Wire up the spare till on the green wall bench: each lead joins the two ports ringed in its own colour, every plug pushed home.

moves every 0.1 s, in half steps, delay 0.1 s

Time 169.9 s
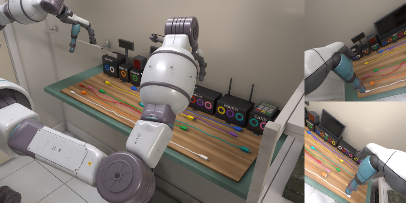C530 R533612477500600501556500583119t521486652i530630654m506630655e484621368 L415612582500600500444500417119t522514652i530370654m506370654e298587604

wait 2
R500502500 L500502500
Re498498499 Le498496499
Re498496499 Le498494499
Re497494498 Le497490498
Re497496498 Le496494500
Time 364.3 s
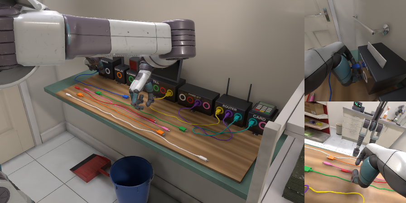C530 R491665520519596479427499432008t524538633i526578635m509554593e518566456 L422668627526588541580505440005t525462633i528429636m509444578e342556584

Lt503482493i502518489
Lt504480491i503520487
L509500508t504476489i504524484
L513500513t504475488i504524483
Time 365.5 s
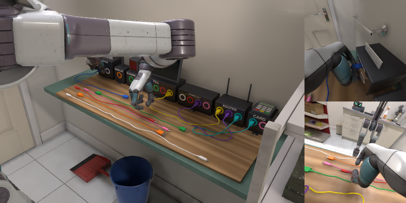C530 R491665520519596479427499432008t524538633i526578635m509554593e519566456 L424668628526587541580505441004t523461633i527429636m509444578e343556584

hold
hold
hold
R513518489 L502502501t502487494i502514492
R527536479 L501502498t499500500i500501500
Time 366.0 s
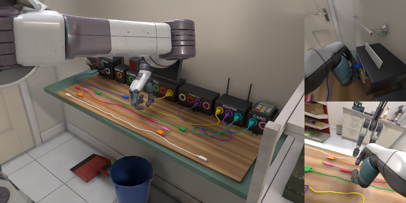C530 R492666519519596479427499432008t524538633i526578635m509554593e519567456 L424668628526587541580504440004t523461633i527429636m509444578e343556584

R534550471 L500502496t500501500i500499500
R529546476
R520542482 L500500496t500501500i500499500
R511534493 Lt500501500
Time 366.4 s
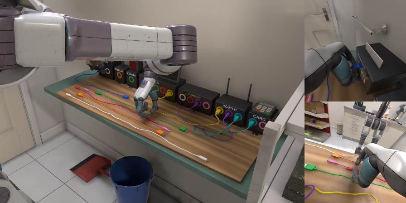C530 R497675514518596479427499432008t524538633i526578635m509554593e519571453 L424668628526588541580505440007t523463633i527427636m509444578e343556584

R509520505 L499500497t500505500i500496499m500500501
R512508512 L498496496t500506500i499490498m500501507
R510506511 L491478485496498502500t501504500i499490498m500502509
R504512505 L479456473491496504500t501500501i499495500m500502509
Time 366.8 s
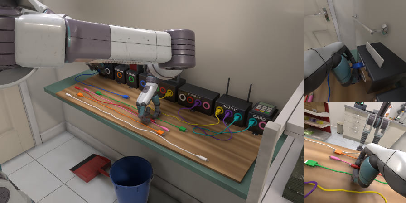C530 R499678515518596479427499432008t524538633i526579635m509554593e518573454 L423668627525588541580505440015t523468633i526420635m509445582e341555584

R500512500t500499500 L463446454486494508500m500500507
Ri500499501 L449450441482494510500t501497500m500499505
L448464435479494511500i500501500m500499504e456466503
Re501498503 L451472442480494509500
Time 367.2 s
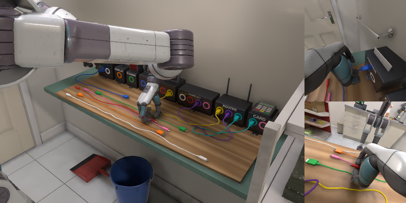C530 R499679515518596479427499432009t525537633i526579634m509554593e518574454 L415658616520592533582503443014t524466633i526417635m509446591e332548585

Rt499500501i499500502 L459482452484494507500
L468486464489494507500
Rt499500501i499500502 L482494480
hold
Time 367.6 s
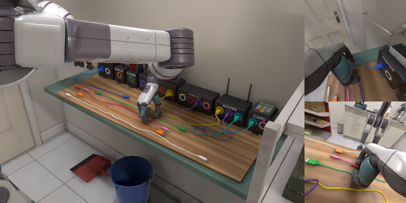C530 R499679515519596479427499432009t524537633i526578634m509554593e518573455 L407654606514596525584501446013t524465633i526418635m509446593e327546585

Ri499501502
hold
Ri499500503
Rt499500501
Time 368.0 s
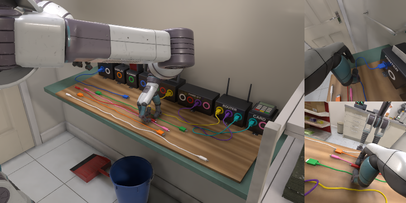C530 R500678515518596479427499432008t524538633i526578635m509554593e518573455 L406654606514596524584501446013t524465633i526418635m509446593e327545585

hold
Ri499501502 L502502504
hold
hold
hold
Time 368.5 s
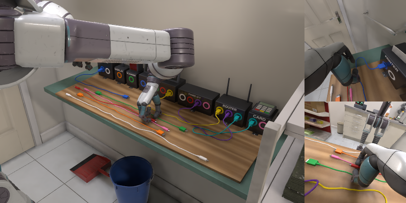C530 R500678515518596479427499432008t524538634i526578635m509554593e518573455 L406654606514596524584501446013t524465633i526418635m509446593e327545585

Rt499501500
Rt500505500i500500501
Ri500499500
Ri500499500
Ri500500501
Rt500503500i500500501 L502500501
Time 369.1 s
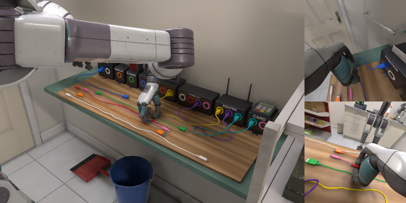C530 R500678516519596479427499432005t525542634i527579635m509554593e518573455 L407654606514596524584501446013t524465633i526418635m509446593e327545585

hold
hold
Rt499503500
hold
Rt499503500
hold
Rt499503500
hold
hold
Rt500503500
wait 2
Rt500503500
Ri499500501
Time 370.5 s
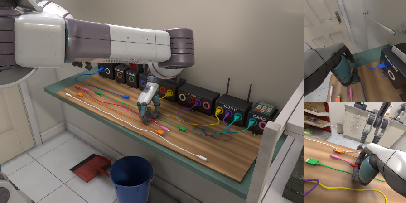C530 R500678516518596479427499432000t525547633i526579635m509554593e518573455 L407654606514596524584501446013t524465633i526418635m509446593e327545585

hold
Rt499503500
hold
hold
Rt500503500
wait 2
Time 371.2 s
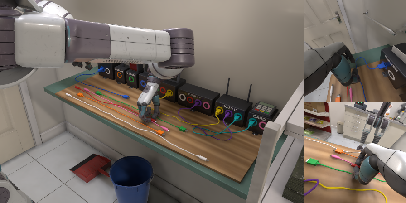C530 R500678516518596479427499432000t524550633i526579635m509554593e518573455 L407654606514596524584501446013t524465633i526418635m509446593e327545585

Rt500498500
Rt501507495i501492497m500500498
Rt502517489i503483492m500499496
Rt504523485i505477488
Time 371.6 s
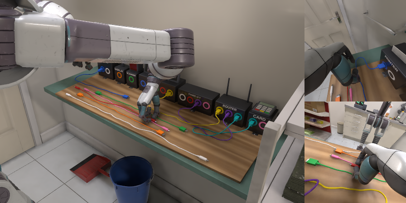C530 R499679515518596479427499432000t525552632i526578634m509554592e518573455 L407654606514596524584501446013t524465633i526418635m509446593e327545585

Rm500500496
Rm500500496
Rm500500496
Rm500500496
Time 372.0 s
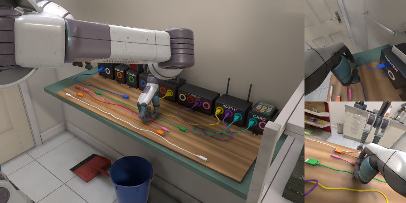C530 R499679515518596479427499432000t525554631i526578633m509554586e518573455 L407654606514596524584501446013t524465633i526418635m509446593e327545585

Rm500500496
hold
R501504503t503519488i504478490m500500497
R501490503500496500500
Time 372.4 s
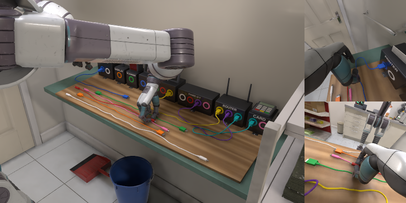C530 R499679515519596479427499432000t525554631i526578633m509554582e518573455 L407654606514596524584501446013t524465633i526418635m509446593e327545585

R503476502499492502500t503518489i504480491m500501498
R503464499498480503500t502517489m500501498
R501460498497470505500t502514491i497486493m500501497
R497460498495462504500t501510493i495490495m500501497
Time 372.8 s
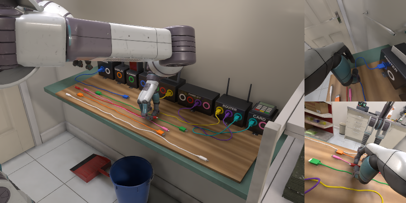C530 R500674516519596481434498425000t524553632i534575634m509555579e519569455 L407654607514596524584502446013t524465633i526418635m509446593e327545585

R498466499493464503500t502507495i495494497m500501498
R497478501496478502500t503509494i500491495
R499494502497492501500t502509495i501491496m500501500
Rt501507496i501492497m500500501
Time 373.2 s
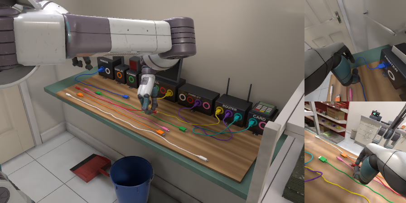C530 R500667516521596482450495413000t524552632i527576634m509556577e518565457 L407654606514596524584501446013t524465633i526418635m509446593e327545585

R500502500
hold
R500494500500494500500
R503482499497480501500
